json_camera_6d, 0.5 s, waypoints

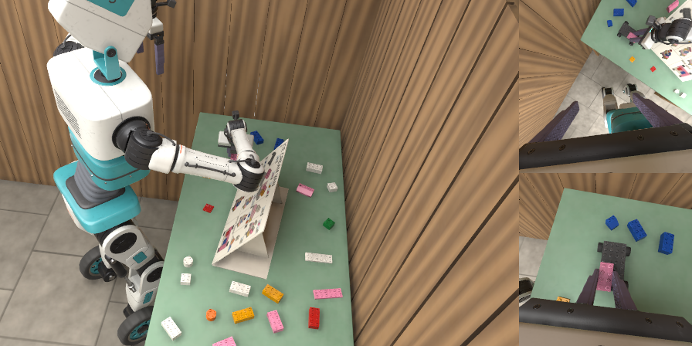R -98 -76 1941, -7 30 95, 99 12 3, 30. L -371 -383 1637, -11 67 73, 60 63 -49, 128. Base. Camera 2182, 11 -67 -74
{"right": {"position": [-0.098, -0.076, 1.941], "rotation": [0.106, -0.945, 0.311, 0.992, 0.122, 0.033], "gripper": 0.030}, "left": {"position": [-0.371, -0.383, 1.637], "rotation": [0.792, -0.390, 0.470, 0.601, 0.632, -0.489], "gripper": 0.128}, "base": [0.000, 0.000, 0.000]}

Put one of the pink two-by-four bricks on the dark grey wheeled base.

{"right": {"position": [-0.098, -0.073, 1.940], "rotation": [0.105, -0.938, 0.329, 0.992, 0.123, 0.033], "gripper": 0.000}, "left": {"position": [-0.369, -0.383, 1.637], "rotation": [0.792, -0.389, 0.471, 0.602, 0.632, -0.489], "gripper": 0.128}, "base": [0.000, 0.000, 0.000]}
